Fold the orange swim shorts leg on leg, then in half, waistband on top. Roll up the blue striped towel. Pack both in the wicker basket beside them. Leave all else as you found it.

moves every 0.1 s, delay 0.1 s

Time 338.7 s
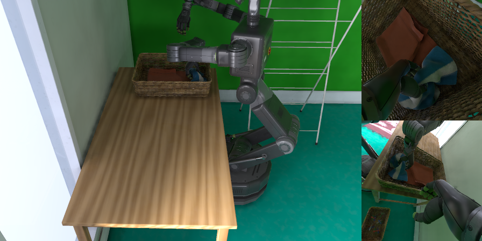C538 R507708763504600508463508407055t515512625i521582626m504582626r487582622l473584609e584679774 L523755696544590499590456496025t518463622i520410628m504435625r487423622l472421609e492682625

L499494500507499502500e497495493
L499492500509500502500
L499492500510500502500
L499491501510500502500
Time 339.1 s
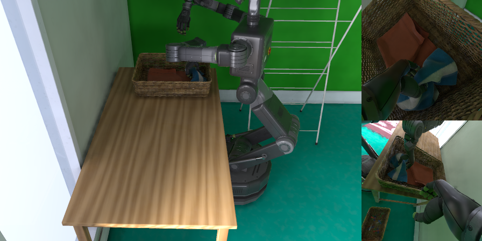C538 R507708763504600508463508407055t515512625i521582626m504582626r487582622l473584609e584679774 L523753697541591508591459493025t518463622i520410628m504435625r487423622l472421609e491680622

L498491501510499502500
L499491501511499503500
L499491500511499503500
L499492500511499502500
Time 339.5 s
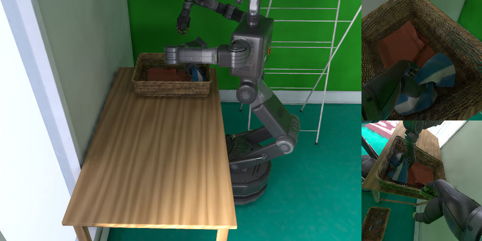C538 R507708763504600508463508407055t515512625i521582626m504582626r487582622l473584609e584679774 L522749698538590522593464488025t518463622i520410628m504435625r487423622l472421609e489681617

L499492501510499502500
L499493501509499502500
L499494500508499502500
L500495500507499502500
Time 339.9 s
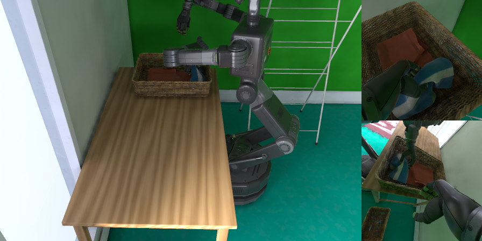C538 R507708763504600508463508407055t515512625i521582626m504582626r487582622l473584609e584679774 L521747699535588534594469485025t519463622i520410628m504436625r487423622l472421609e488682612

L500495500506499501500
L500496499e499498497
hold
hold
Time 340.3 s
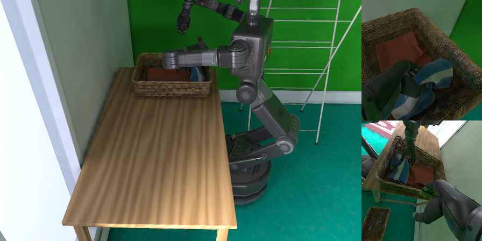C538 R507708763504600508463508407055t515512625i521582626m504582626r487582622l473584609e584679774 L521745700533585542594472483025t519463622i520410628m504436625r487423622l472421609e488683610

hold
hold
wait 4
L501499499499500501500
L501499498497500501500
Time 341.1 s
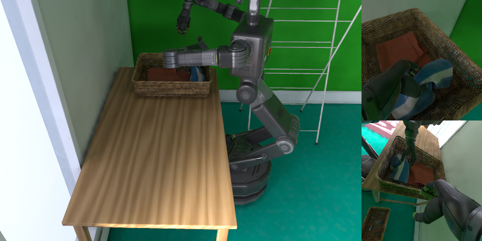C538 R507708763504600508463508407055t515512625i521582626m504582626r487582622l473584609e584679774 L521745700533585542594472483025t519463622i520410628m504436625r487423622l472421609e488683610

L500499498495500500500
L500498498495500500500
L500498498495500501500
L501498497494500501500
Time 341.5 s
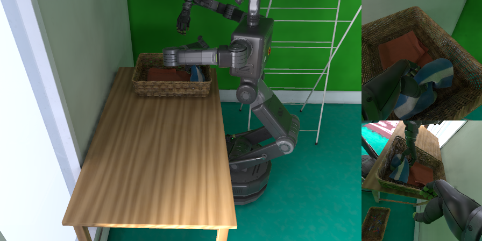C538 R507708763504600508463508407055t515512625i521582626m504582626r487582622l473584609e584679774 L521745699532588536595471485025t519463622i520410628m504436625r487423622l472421609e488681612

L501499497493500501500
L500499497492500501500
L500500497492500501500
L501499497491500501500
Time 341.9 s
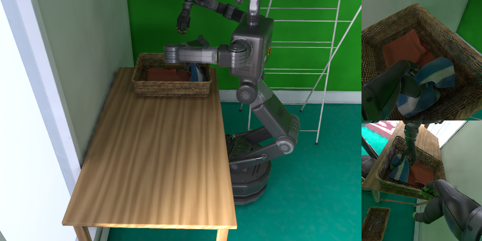C538 R507708763504600508463508407055t515512625i521582626m504582626r487582622l473584609e584679774 L521745698531591528595472488025t519463622i520410628m504435625r487423622l472421609e489679616

L501500497491500501500
L501500497491500501500
L501501496491500501500e505492515
L502500496491500501500
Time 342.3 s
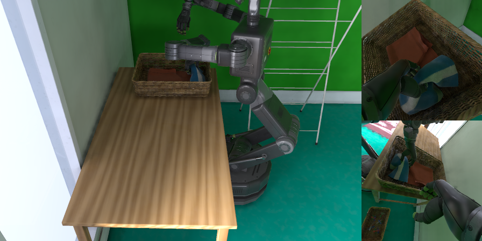C538 R507708763504600508463508407055t515512625i521582626m504582626r487582622l473584609e584679774 L521746697529594515596472492025t518462622i521410628m504435626r487423622l472421609e490677621

L501500497491500501500
L501501497491500501500
L501502497492500501500
L502503496492500501500
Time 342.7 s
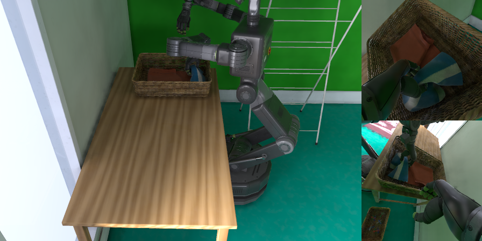C538 R507708763504600508463508407055t515512625i521582626m504582626r487582622l473584609e584679774 L521746696528596502596472496025t518462622i521410628m504435626r487423622l472421609e492674627

L502505496492500501500
L502508497493500502500
L502511497494500501500
L502512497495500501500
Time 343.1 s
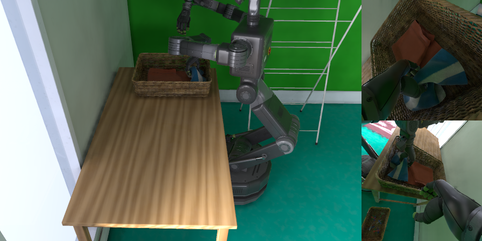C538 R507708763504600508463508407055t515512625i521582626m504582626r487582622l473584609e584679774 L522750694526596492596474499025t518462622i521410628m504434626r487423622l472421609e494675632

L501510497496500501500
L501508498496500501500e504510506
L501505498t499494498
hold
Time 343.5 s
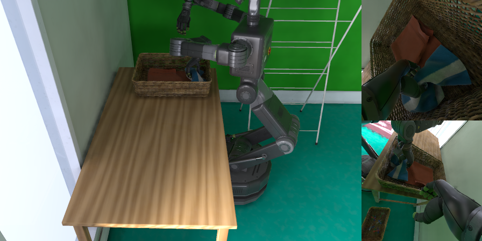C538 R507708763504600508463508407055t515512625i521582626m504582626r487582622l473584609e584679774 L522754693525596486597474500025t517462622i521410628m504434626r487423622l472421609e496678634

hold
Le500505499
L500499499t499502501i500499500m500501499r500497500l500497500
Lt498521504i500496499m500485501r500488500l500491499
Lt498537503i500494498m500474500r500483500l500483497
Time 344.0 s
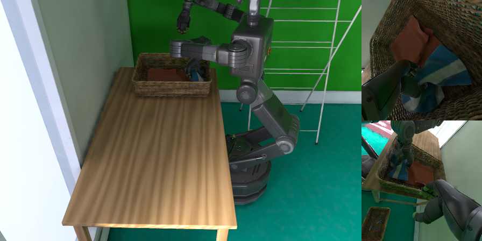C538 R507708763504600508463508407055t515512625i521582626m504582626r487582622l473584609e584679774 L522754693525596486597474500025t517462622i521410628m504434626r487423622l472421609e496680634

Lt498537501r500484500l501487497
Lt499507499i501512499m500499498r500508499l501503500
L500496499t500498499i500510500m500503499r500507499l500507502
L500492499t500507499i500495499m500491499r500494499l499494498
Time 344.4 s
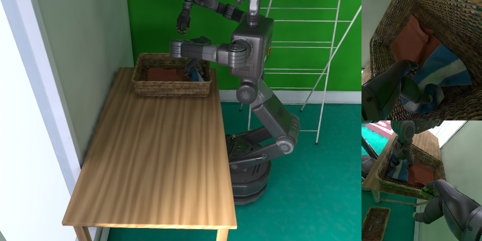C538 R507708763504600508463508407055t515512625i521582626m504582626r487582622l473584609e584679774 L522754693525596486597475500074t515498625i521407626m504411626r487408622l473407607e496680634

L499489499501500500500t500514500i500487500m500484500r500485500l499488496
L499488499t500502500i500498500m500497500r500498500l500499500
L499486499502500500500t500500499i500500499m500499500r500499500l501500500
L499485500502500500500t500505499i500494499m500495499r500494500l500495497
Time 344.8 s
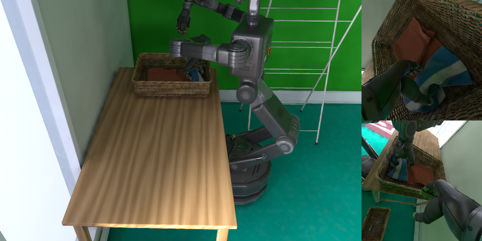C538 R507708763504600508463508407055t515512625i521582626m504582626r487582622l473584609e584679774 L522751693525596487597474500085t515503625i521404626m504403626r487403622l472403606e495679633

L498484500502500500500l500493497
L498483500503500500500t500502500i500499500m500499500r500499500l500498499
L498482500503500500500t500503500i500498500m500497500r500497500l499496498
L498482500503500500500
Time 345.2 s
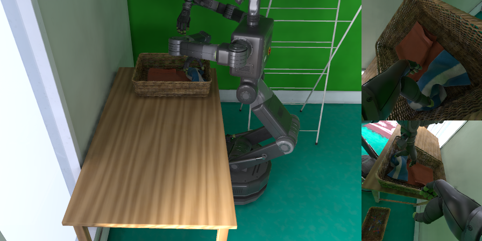C538 R507708763504600508463508407055t515512625i521582626m504582626r487582622l473584609e584679774 L521745694525596490597475499093t515507624i521399625m504399625r487399622l473401605e494675632

L498484500503500500500t500504499m500496500l500496498
L498485500504500500500
L498486501504500500500i500499500m500499500r500499500
L498487500503500500500
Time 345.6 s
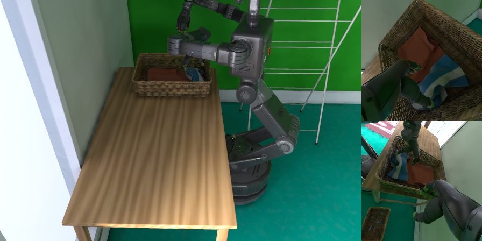C538 R507708763504600508463508407055t515512625i521582626m504582626r487582622l473584609e584679774 L520739695525597494597475498096t515510624i521397625m504397625r487396622l472397603e493672629

L498488500503500500500
L499491500503500500500
L500495500
hold
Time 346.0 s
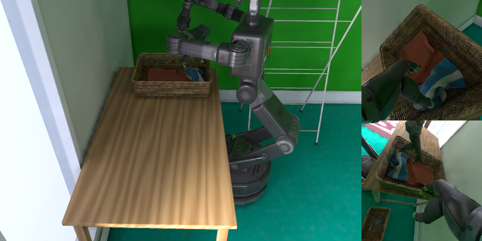C538 R507708763504600508463508407055t515512625i521582626m504582626r487582622l473584609e584679774 L519734695525597499597475497096t515510623i521397625m504396625r487395622l472397603e492671627

hold
Lt500501500m500499500
L500500501
L500501503501500502500
L501501504r500499500
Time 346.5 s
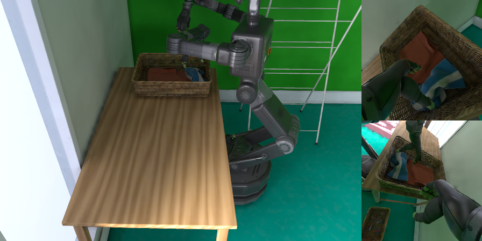C538 R507708763504600508463508407055t515512625i521582626m504582626r487582622l473584609e584679774 L519733696525597499597475497096t515511623i521397625m504396625r487395622l472397603e492671627

L502501504501500502500
L501501504501500503500
L500502504501500503500i500498499m500499500l500499500
L500502504501500502500
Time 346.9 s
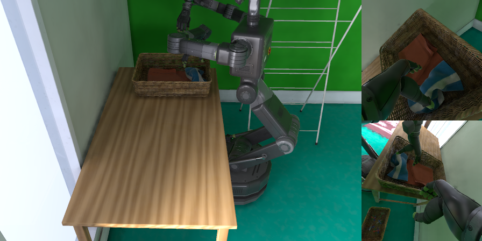C538 R507708763504600508463508407055t515512625i521582626m504582626r487582622l473584609e584679774 L519734698521598500598479496096t515511623i521397625m504395625r487394622l472397603e493671630

L501502504502500502500
L501501504502500502500
L501502503501500502500
L501502504501500503500
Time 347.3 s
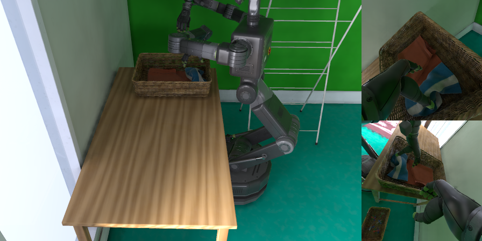C538 R507708763504600508463508407055t515512625i521582626m504582626r487582622l473584609e584679774 L519735700519598502598481496096t515511623i521399626m504395625r487394622l473398604e494671631

L501502504501500503500
L501502504501500502500
L501502503501500502500
L501502503501500502500
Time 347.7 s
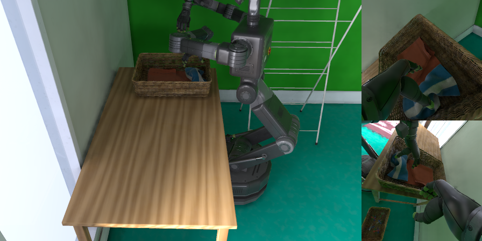C538 R507708763504600508463508407055t515512625i521582626m504582626r487582622l473584609e584679774 L519737703515599503599485496096t515511623i521399626m504395625r487394622l473398604e495672634

L501502503501500502500t500501500r500499500l499498499e503507505
L501503504501500502500e503510505
L500503504501500503500e502511503
L500503503501499503500e503510504
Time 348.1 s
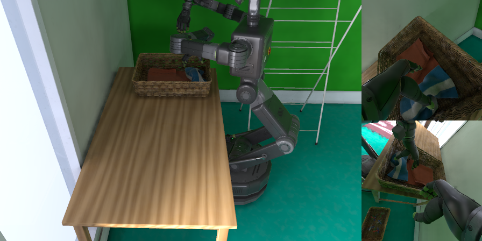C538 R507708763504600508463508407055t515512625i521582626m504582626r487582622l473584609e584679774 L519738705512599504599488496096t515512623i521399626m504395625r487393622l472396603e496674635

L501502503e503509504
L501503503501500502500e503509504
L501503503501500502500e503509504
L501503503501500503500e503509504
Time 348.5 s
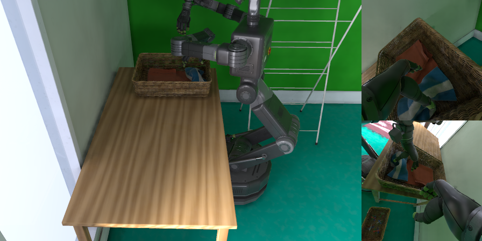C538 R507708763504600508463508407055t515512625i521582626m504582626r487582622l473584609e584679774 L519740707509599505600491496096t515512623i521399626m504395625r487393622l472396603e497678637

L501503502e503509503
L501503502501500502500e503510503
L501503502502500502500i500495498m500499500l500499500e503509503
L501504502501500502500e504509504
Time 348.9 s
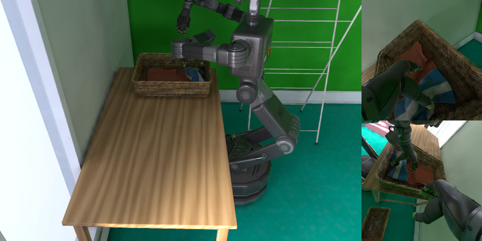C538 R507708763504600508463508407055t515512625i521582626m504582626r487582622l473584609e584679774 L519741708506600506600494496096t515512623i521399626m504395625r487393622l472396603e498682638

L501504502501500502500e504507504
L501504502501500503500e504506504
L501504502e504506504
L501504502501499502500e504506504
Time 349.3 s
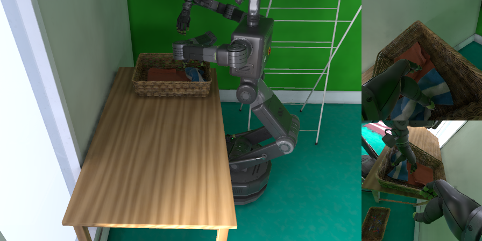C538 R507708763504600508463508407055t515512625i521582626m504582626r487582622l473584609e584679774 L519744710503600508600498496096t515512623i521399626m504394625r487393622l472397603e500685639

L500505501501499502500e503507503
L500505500501500502500e503507502
L501504500500500502500e503507502
L501504501501500502500
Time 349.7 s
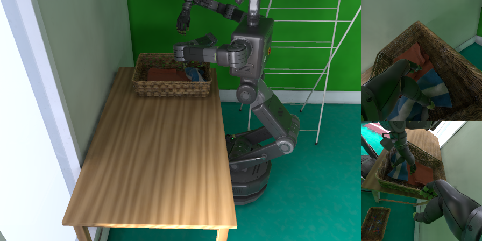C538 R507708763504600508463508407055t515512625i521582626m504582626r487582622l473584609e584679774 L519746711500600509600500497096t515512623i521399626m504394625r487393622l472397603e501688640

L502505501501500502500
L501505501
L501505500500500502500e504508502
L500505500e504509501
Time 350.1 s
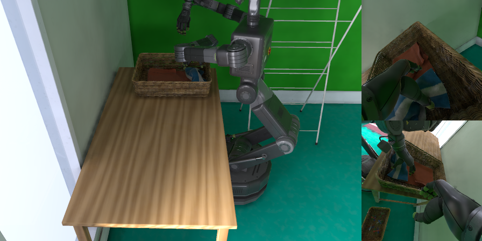C538 R507708763504600508463508407055t515512625i521582626m504582626r487582622l473584609e584679774 L519749711498600509600503497096t515512623i521399626m504394625r487393622l472397603e502690641

L501504500501500502500e503508501
L501504500e503506502
L501505500e503507502
L500505500500500501500e504506502
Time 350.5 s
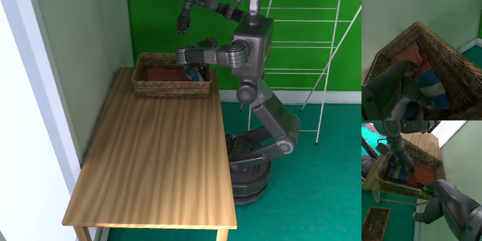C538 R507708763504600508463508407055t515512625i521582626m504582626r487582622l473584609e584679774 L519751712496599510600505497096t515512623i521399626m504394625r487393622l472397603e503693641

L501505500500500502500e504507502
L501504500e504507502
L501505499501499501500
L500505500501499501500
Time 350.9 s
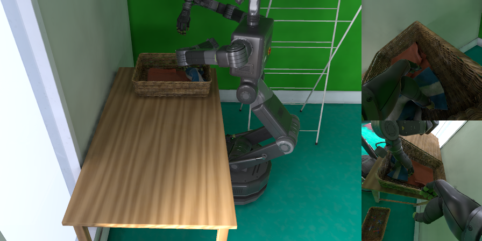C538 R507708763504600508463508407055t515512625i521582626m504582626r487582622l473584609e584679774 L519753712494599510600506497096t515512623i521399626m504394625r487393622l472397603e504696642

L501505499
L501504500500500501500e504508500
L501504500e504510500
L501505499501500501500e504509500
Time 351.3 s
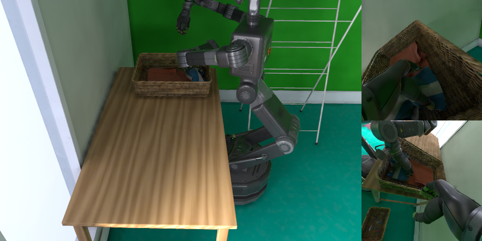C538 R507708763504600508463508407055t515512625i521582626m504582626r487582622l473584609e584679774 L519756713492599510600508498096t515512623i521399626m504394625r487393622l472397603e505698642

L501506499501500502500e503507500
L500505499e504507500
L501505499e504509500
L501504499e504509499
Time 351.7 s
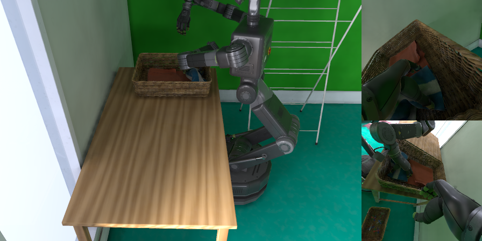C538 R507708763504600508463508407055t515512625i521582626m504582626r487582622l473584609e584679774 L519758713491599511600510498096t515512623i521399626m504394625r487393622l472397603e507702641

L501503499500500501500
hold
hold
Li500495498
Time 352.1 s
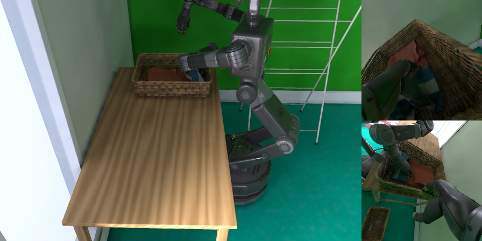C538 R507708763504600508463508407055t515512625i521582626m504582626r487582622l473584609e584679774 L519760713490599511599510498096t515512623i521398626m504394625r487393622l472397603e508704641

Lt500501500i500494498
Lt500497501i500498499m500501500r501504500l500501501
Lt500492502i500502500m500502500r501507500l500503502e502505499
Lt500486504i500506502m500504501r500506500
Lt500481504i500508502m500506501r500504500l500503502e503508497
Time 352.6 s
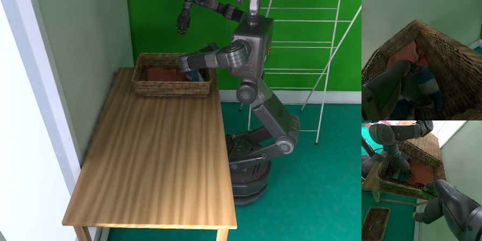C538 R507708763504600508463508407055t515512625i521582626m504582626r487582622l473584609e584679774 L519760713490599511599510498096t515509624i521399626m504395625r488397622l472398604e508705641

L501499499500500499500t500484502i500506501r500503500
Lt500489501m500504500e503509497
Lt500494500i500503501r500502500l500501500e503510498
L501499498t500496500i500503500m500503500r500502500l500502501
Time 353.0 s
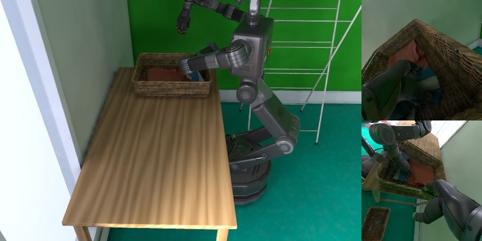C538 R507708763504600508463508407055t515512625i521582626m504582626r487582622l473584609e584679774 L519760713491599511600510498071t516490627i520406627m504401626r488402622l472402605e509707640

Li500504500r500502500e503506498
Lr500502500
Lt500497499i500502500m500502500r500502500l500502501
Li500502500
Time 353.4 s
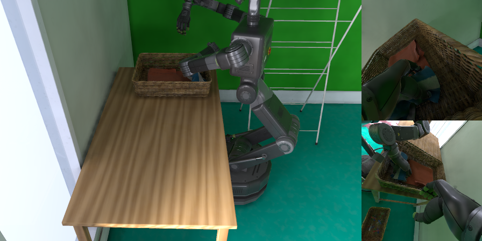C538 R507708763504600508463508407055t515512625i521582626m504582626r487582622l473584609e584679774 L520759713491599511600510498066t516487627i520409627m504403626r488404622l472403606e510710639

Lr500502500
L501499499t500497499i500504500m500503500r500503500l500502501
Li500504499r500503500l500502501
Lt500496499i500504499m500504499r500504500l500503501
L501498499t500494498i500506499m500506499r500506500l500505502
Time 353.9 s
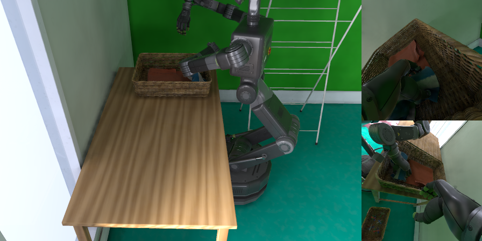C538 R507708763504600508463508407055t515512625i521582626m504582626r487582622l473584609e584679774 L520759713491599511600510498060t516484626i520412627m504406626r488407622l472406607e510710639

L501498499500500499500t500490497i500511499m500510499r500511500l500510501
Lt500489497i500512498m500511499r500511500l500511501
Lt500490497i500511498m500510499r500511500l500510500
Lt500491498i500509499m500509500r500509500l500508500
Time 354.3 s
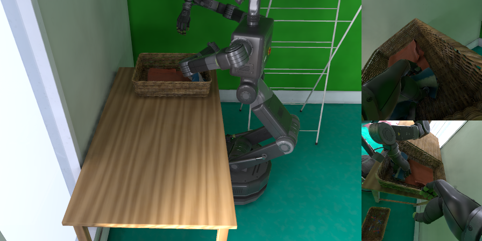C538 R507708763504600508463508407055t515512625i521582626m504582626r487582622l473584609e584679774 L520759713492599510600509498040t516475623i520423625m504416625r488418622l472417609e510710639

L501499499t500492498i500508499m500507500r500508500l500507500
Lt500493499i500508499m500506500r500506500l500505500
Lt500492499i500508499m500505500r500505500l500504500
L501499499m500505499r500504500l500504500
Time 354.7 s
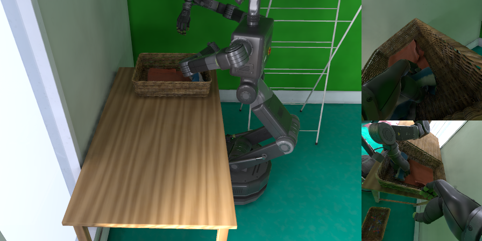C538 R507708763504600508463508407055t515512625i521582626m504582626r487582622l473584609e584679774 L520759713492599510600509498028t516470622i520428625m504425625r488427622l472426609e510710639

Lt500491498i500508499m500505499r500505500l500504500
Lt500490497i500509498m500505499r500505500l500504500
hold
L501499499t500492498i500508499l500502500
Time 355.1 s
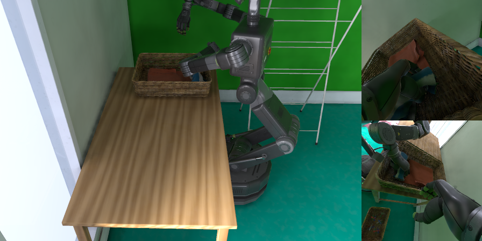C538 R507708763504600508463508407055t515512625i521582626m504582626r487582622l473584609e584679774 L520759713492599510600509498024t516468623i520430625m504429624r488431622l472431609e510710639

Lt500494499i500507499r500503499
Lt500495499i500506499m500502500
Lt500496499l500501500
Lt499498500i500504500r500503500
Lt499499500l500501500
L501498499500500499500t499499500i501503499r500501500l501500500
L500496499500500498500t499501500i501502499m500501500r500499499l500498500
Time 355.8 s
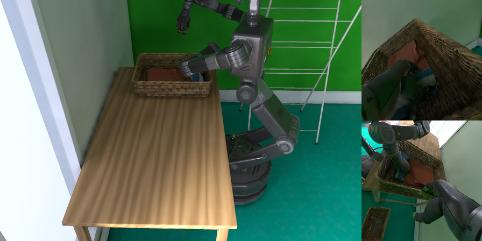C538 R507708763504600508463508407055t515512625i521582626m504582626r487582622l473584609e584679774 L520759713492599510600509498026t516472624i520431626m504430625r488434622l472433609e510710639

L500495499500500498500t499503501i500501500m500501501r500497499l500496500
L500494499500501497500t499501500i500501500
L501493500500501497500t499500500
L501493501500500497500t499498500i500502500m501502500
